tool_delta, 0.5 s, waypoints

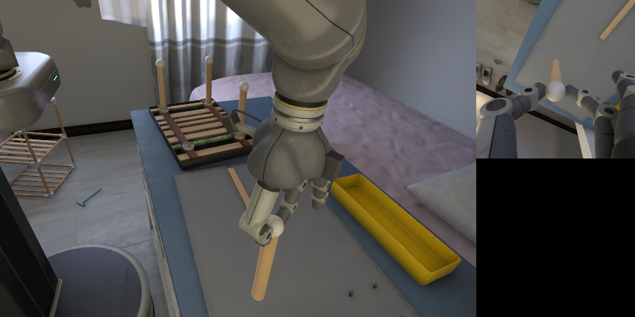R 77 326 301, -1 100 0, 62 1 78, 27, tips 0 -27 175, 30 96 176, 0 24 178, -30 95 176. Base. Camera 1366, 4 57 82, 100 -7 0

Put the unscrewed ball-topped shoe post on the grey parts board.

R419454525500499547485t500511496i500500500m500482493r500500500 B500500500
